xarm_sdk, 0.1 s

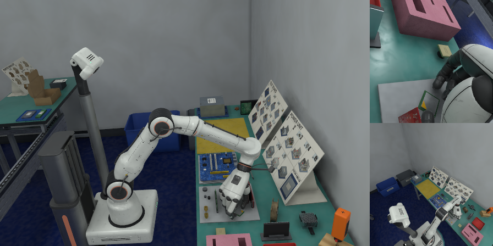R 576 -45 0, 0 0 -100, -64 -76 0, 27, tips 23 33 155, 23 100 156, 9 62 106, -14 57 94, -30 56 85. Base. Camera 460 -1164 1048, -6 89 -46, 100 3 -9
arm.set_servo_cartesian([576.2, -45.4, -0.5, 179.9, 0.1, -40.2])
arm.set_gripper_position(168)
arm.move_thumb(23.2, 32.9, 154.6)
arm.move_index(23.5, 100.3, 156.1)
arm.move_middle(8.7, 62.0, 105.6)
arm.move_ring(-13.9, 57.5, 93.6)
arm.move_little(-30.4, 55.9, 84.9)
base.move(0.0, 0.0, 0.0)

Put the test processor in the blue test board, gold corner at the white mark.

arm.set_servo_cartesian([576.1, -44.7, -2.2, 179.9, 0.1, -40.2])
arm.set_gripper_position(167)
arm.move_thumb(23.3, 32.9, 154.5)
arm.move_index(23.6, 99.9, 155.9)
arm.move_middle(8.7, 62.0, 105.0)
arm.move_ring(-13.9, 57.1, 93.3)
arm.move_little(-30.1, 55.9, 85.1)
